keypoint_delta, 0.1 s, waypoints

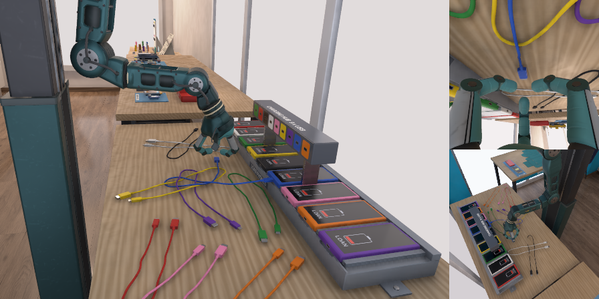R -9 380 973, -1 88 47, -85 -25 46, 28, tips 0 -22 136, 20 11 136, -19 11 136. Base. Camera 412, 2 36 93, 100 -4 0

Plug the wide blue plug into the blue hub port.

R504508497499500504488498502t500499500i500500500m500500500 B500500500
